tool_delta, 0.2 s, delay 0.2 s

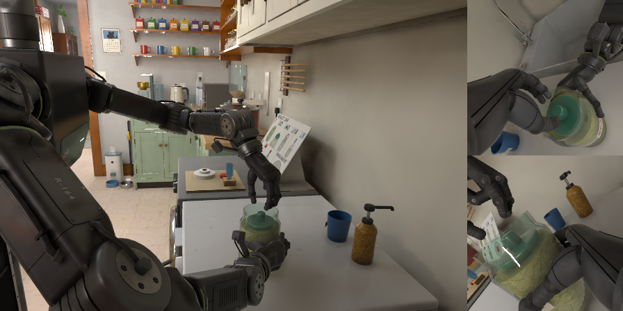R 78 397 677, -22 17 96, 97 0 22, 81, tips 13 -17 100, 18 93 103, 3 90 105, -10 89 102, -24 85 87. L 73 304 687, -1 100 -1, -72 1 70, 31, tips 13 -18 105, 20 -61 106, 6 -61 105, -8 -33 54, -18 -33 50. Base. Camera 1324, 1 26 96, 100 -2 0

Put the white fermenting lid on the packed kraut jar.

R500499500500500500499t499507502i500492503m500494501r500495501l500500500 L465567463509524477530t500516500i500486500m500485500r500499501l500499500 B500500500
